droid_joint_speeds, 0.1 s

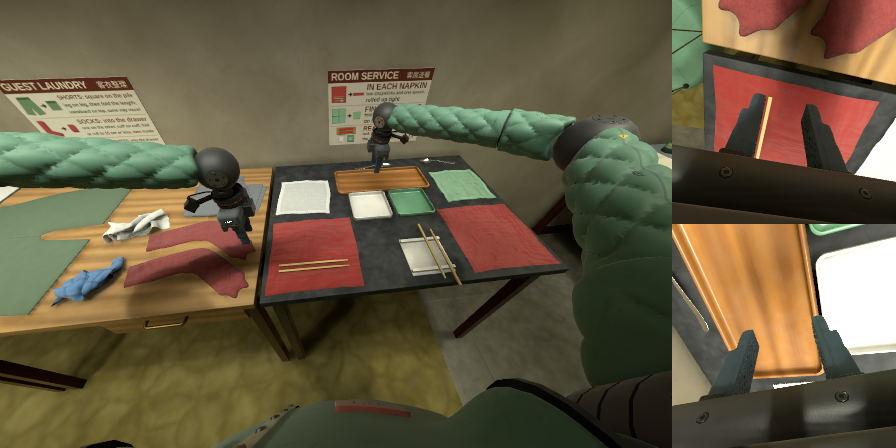R joints 90 42 -98 86 83 -74 -45, 928 -269 933, 17 0 -99, -99 1 -17, 50. L joints 107 52 -115 131 89 -74 -14, 581 187 962, 1 -1 -100, 100 -1 1, 35. Torso joints 673. Base. Head -7 46. Camera 144 -10 1432, 68 -8 -72, -12 -99 0

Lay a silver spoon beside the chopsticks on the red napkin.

[-0.09, -0.12, 0.09, -0.58, 0.06, 0.07, -0.46, 0.54, 0.00, 0.00, 0.00, 0.00, 0.00, 0.00, 0.00, 0.68, -0.001, 0.000, 0.000, 0.00, 0.00, 0.00]
